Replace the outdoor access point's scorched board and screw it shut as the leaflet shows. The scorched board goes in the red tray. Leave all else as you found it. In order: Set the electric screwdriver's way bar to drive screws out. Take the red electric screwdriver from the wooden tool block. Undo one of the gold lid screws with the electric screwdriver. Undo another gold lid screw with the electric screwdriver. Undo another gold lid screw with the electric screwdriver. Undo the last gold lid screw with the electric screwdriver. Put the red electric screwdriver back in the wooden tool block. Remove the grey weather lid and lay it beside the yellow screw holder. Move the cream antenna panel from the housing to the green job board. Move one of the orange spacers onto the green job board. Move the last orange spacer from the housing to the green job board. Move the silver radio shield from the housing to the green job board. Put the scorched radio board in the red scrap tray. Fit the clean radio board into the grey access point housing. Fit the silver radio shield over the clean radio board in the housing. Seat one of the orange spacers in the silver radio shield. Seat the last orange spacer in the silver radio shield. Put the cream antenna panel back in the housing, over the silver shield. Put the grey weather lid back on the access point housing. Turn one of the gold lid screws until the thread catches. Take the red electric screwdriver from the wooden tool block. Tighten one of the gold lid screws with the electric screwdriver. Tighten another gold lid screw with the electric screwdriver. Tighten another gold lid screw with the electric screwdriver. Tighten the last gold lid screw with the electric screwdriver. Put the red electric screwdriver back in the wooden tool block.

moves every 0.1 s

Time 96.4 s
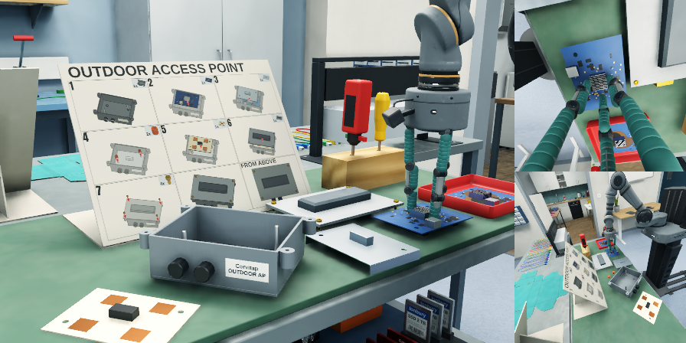C514 R577570469500600501408500539036e581441450

hold
hold
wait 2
R500487500
R499473500
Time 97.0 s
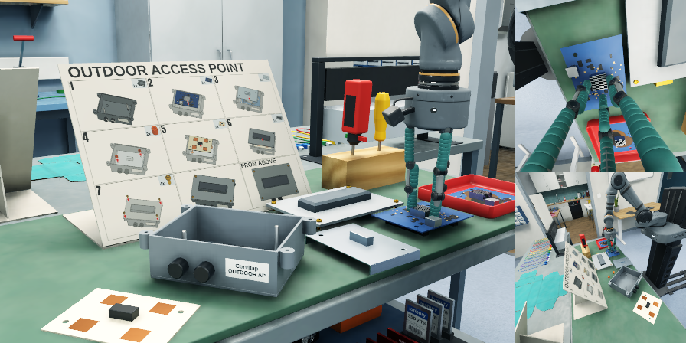C514 R577568469500600501408500539035e582439448

R497461498
R493457495499501500500
R481467487499507500500
R467482479499513500500
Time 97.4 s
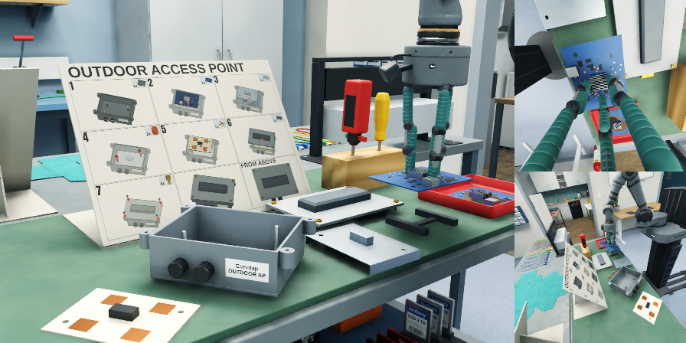C514 R573552467500600501410499543035e584431432

R458494474500515500500
R455499472500516500500
R455500472499516500500
R455500472499515501500
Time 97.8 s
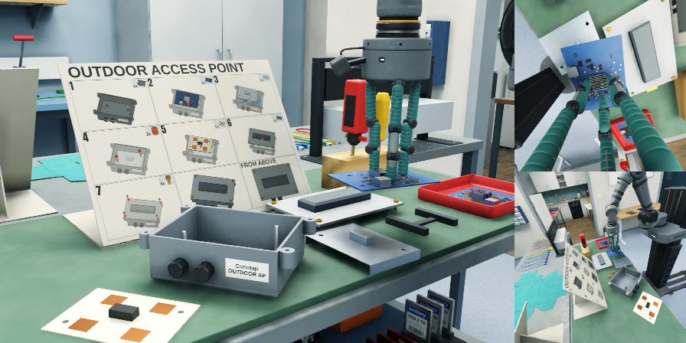C514 R554550455501600500423501563035e573431422

R455501472500515501500
R455501471500516501500
R455500471500516501500
R455500471500516501500
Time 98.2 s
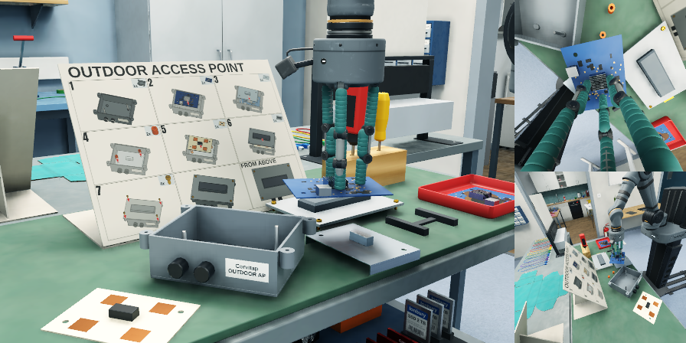C514 R534551443501600500440500580035e561433414

R455501472500515501500
R455501472500515501500
R455500472499516501500
R456501472499516501500
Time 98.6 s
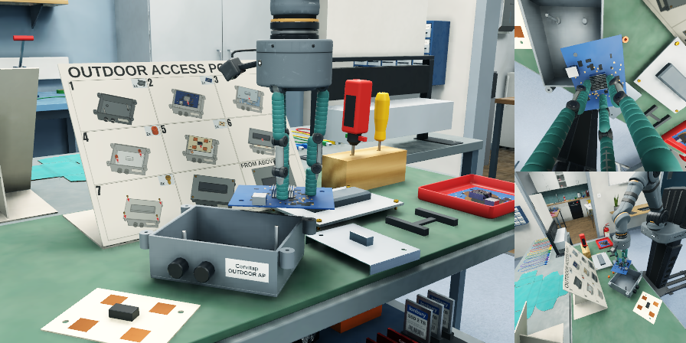C514 R514551431501600500461501592035e550437406

R459503474500515501500
R464506477500513501500
R477511486500508501500
R491514495
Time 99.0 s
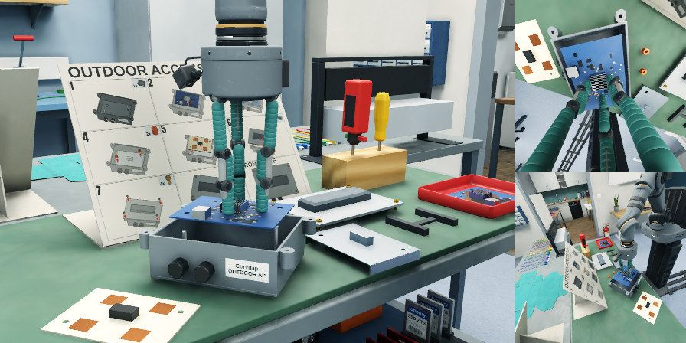C514 R499554421502600500479501598035e540443401

R499509500
hold
hold
hold
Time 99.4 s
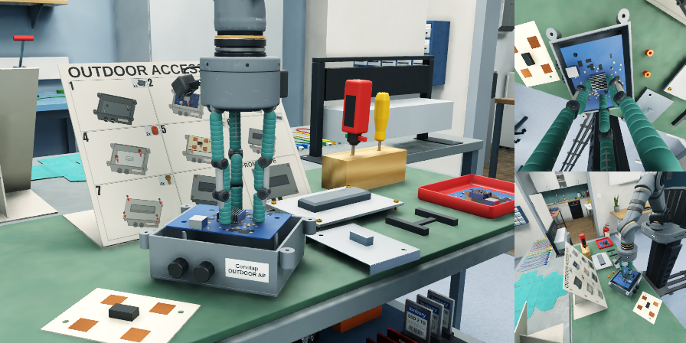C514 R499556421500600500479500598035e539444402

hold
R500503500
R500506500
R500506500
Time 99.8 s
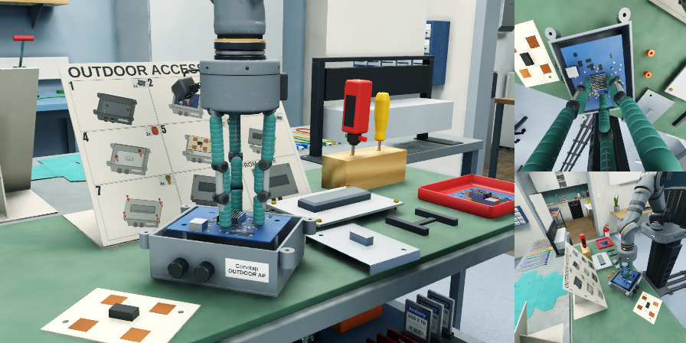C514 R499558421501600500479501598035e538445402

R500505500
R500504500
R500504500
R500503500
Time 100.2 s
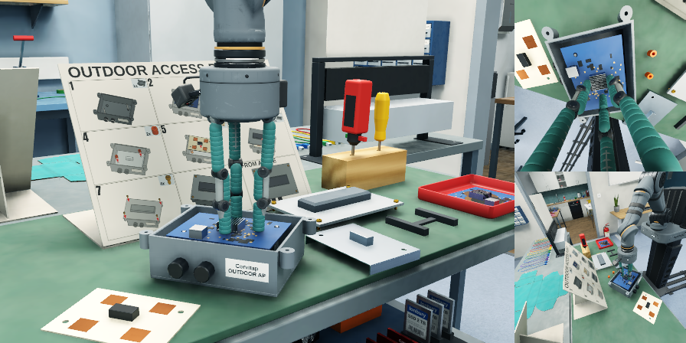C514 R499560421501600500479501598035e537446402

hold
hold
hold
R500511500
R500522500
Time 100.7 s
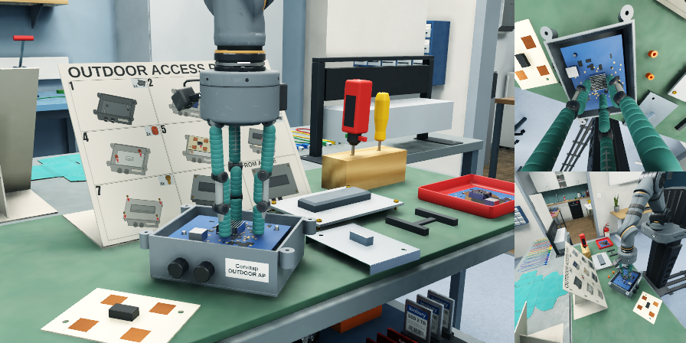C514 R499562421501600500479501598035e536447403

R500522500
R500516501
R500508501
R500502500
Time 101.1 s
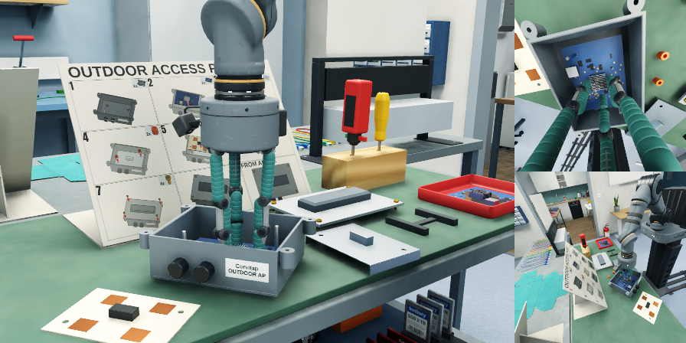C514 R499569421501600500479501598035e533451404

hold
hold
R500501500500500500516
hold
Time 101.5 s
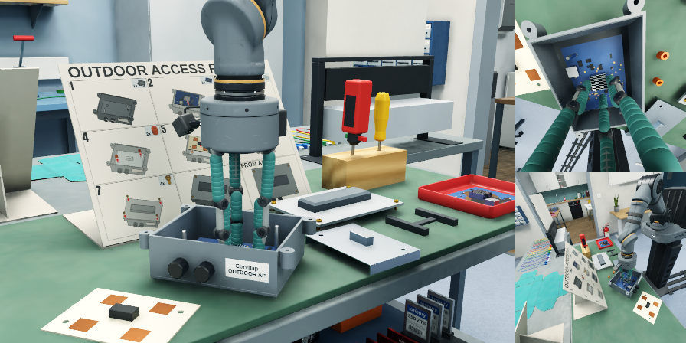C514 R499570421501600500479500598036e533451404

hold
hold
hold
hold
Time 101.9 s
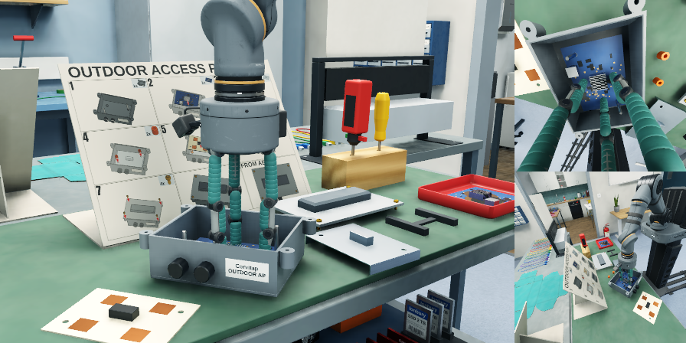C514 R499570421501600500479500598052e533451404

R500492500
R500478500
R502467501500500500482
R507462502
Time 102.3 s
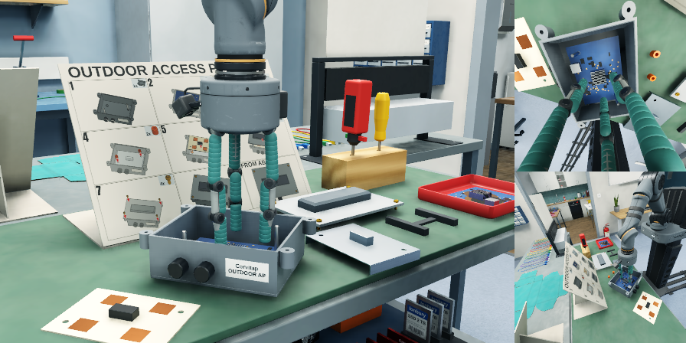C514 R499561421500600500479500598051e537446402

R516469505499505500500
R527483508499512500500
R536494511500517499500
R540500513500518499500
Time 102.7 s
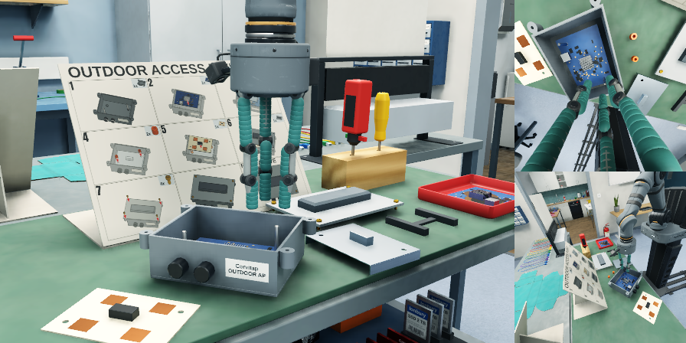C514 R510552424500600500494500600034e547438402

R542502513500518499500
R542502514500518499500
R542502514500518499500
R543502514500518499500
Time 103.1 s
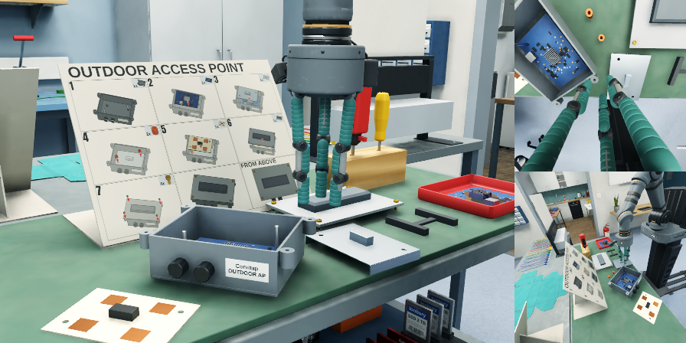C514 R528553430500600500522501598034e557434405

R539506512500517499500
R533512510501515499500
R524518508501511499500
R513522504
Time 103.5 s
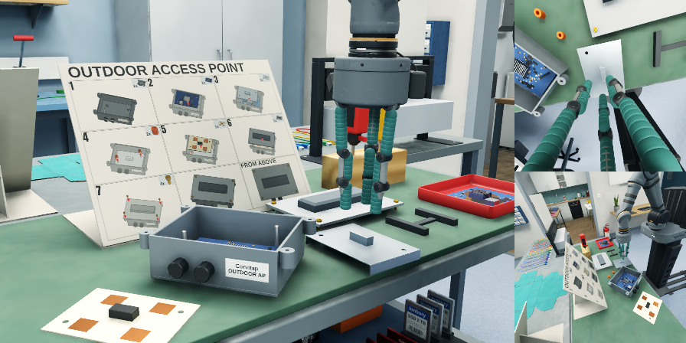C514 R543558434499600500543500590034e562434409

R506518502e492510509
R502508500e496506501
R500501499e499501498
R500500500500500500500
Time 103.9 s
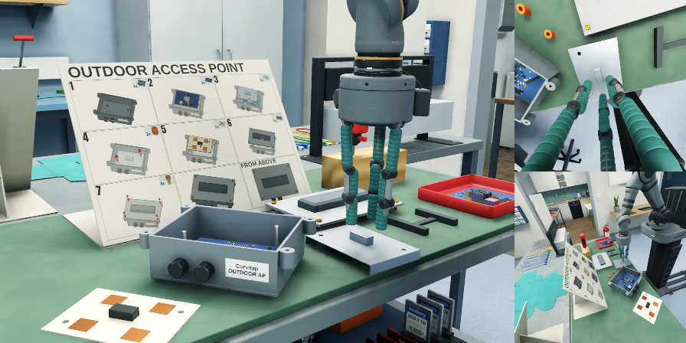C514 R544563434500600500544500590034e560436412

hold
hold
R499510501
R499520501
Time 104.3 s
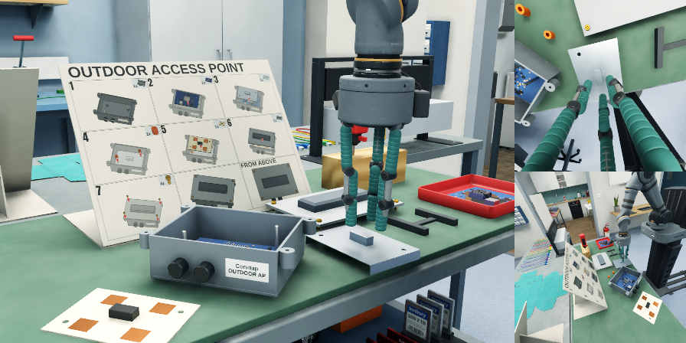C514 R544564435500600500544500590034e559438413

R499520501
R500514501
R501506500
hold
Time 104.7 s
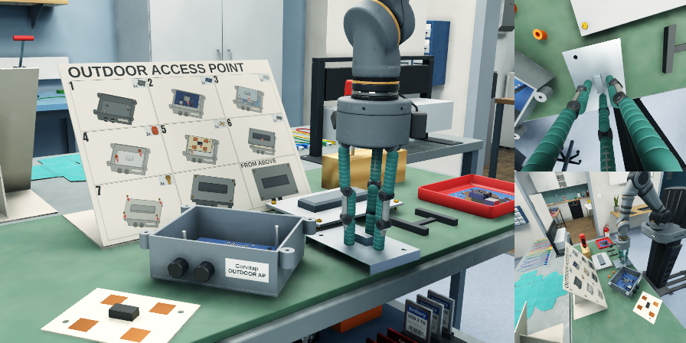C514 R544571435500600500544500590034e556442418

R500501500500500500476
hold
hold
hold
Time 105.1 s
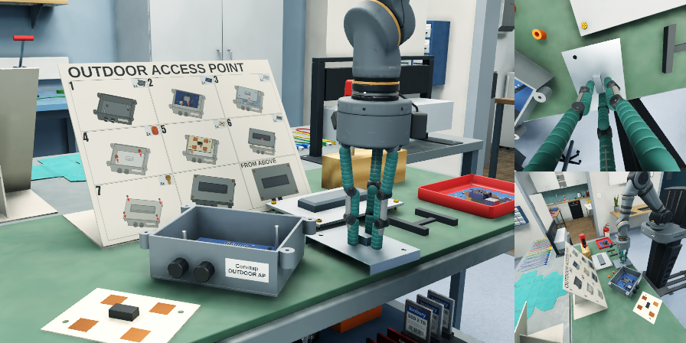C514 R544571435500600500544500590020e556442418

hold
hold
hold
hold
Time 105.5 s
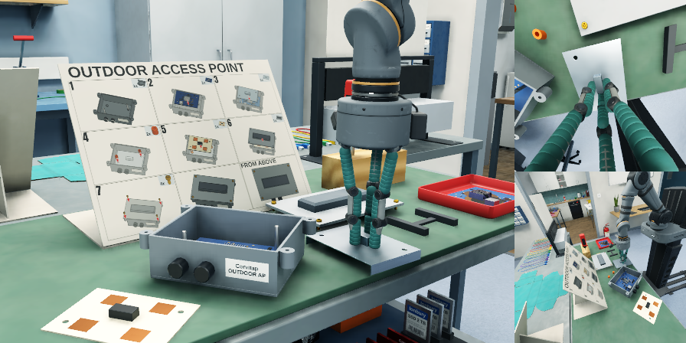C514 R544571435500600500544500590017e556442418

hold
hold
R500489500
R500475500
R500463499
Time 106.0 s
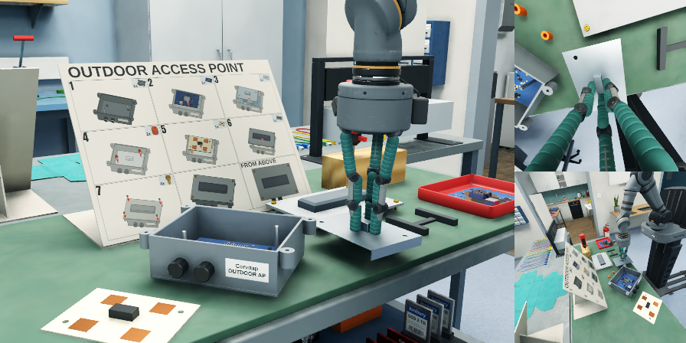C514 R544564435500600500544500590017e559438414

R498457499500499500500
R491461497500497500500
R482471494500493499500
R470485491499488499500
